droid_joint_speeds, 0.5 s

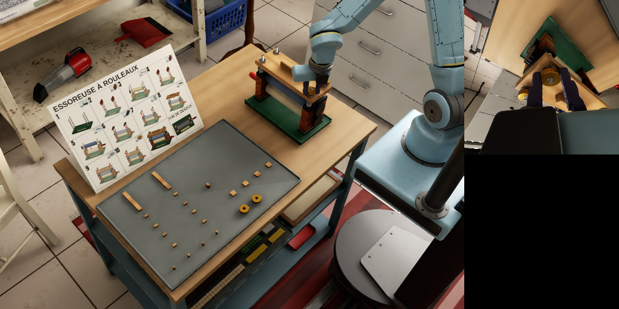R joints 21 28 61 128 -50 51 -91, 391 165 206, 0 0 -100, 62 79 0, 26. Torso joints 553. Base. Camera -169 1056 1168, 45 -43 -78, -69 -72 0

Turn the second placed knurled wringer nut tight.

[-0.41, -0.18, -0.50, -0.01, 0.43, -0.19, 1.82, 1.00, 0.001, 0.000, 0.000, 0.000]
